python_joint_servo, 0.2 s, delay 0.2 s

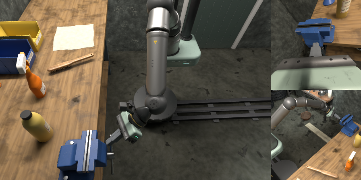R joints 29 44 20 85 -91 48 -55, 686 -336 1004, 35 -75 -56, -94 -28 -21, 0. Torso joints 511. Camera 936 -266 1642, -60 5 -79, 6 100 1
arm.servo_j([0.513, 0.764, 0.342, 1.486, -1.581, 0.842, -0.952])
arm.gripper.move(0.000)
torso.move(0.511)

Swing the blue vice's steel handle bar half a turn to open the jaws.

arm.servo_j([0.517, 0.761, 0.303, 1.586, -1.665, 0.812, -0.825])
